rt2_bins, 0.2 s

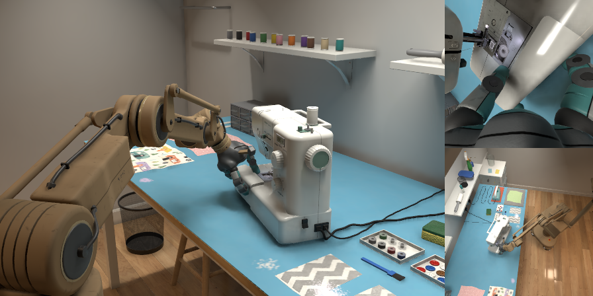R 867 -126 83, 30 -51 -80, -40 70 -59, 99, tips 0 -28 126, 66 38 117, -65 37 118. Camera -442 -365 600, 93 22 -31, 23 -97 -2

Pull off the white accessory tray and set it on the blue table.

0 127 129 132 128 128 128 93 128 128 128 128 128 128 128 128 128
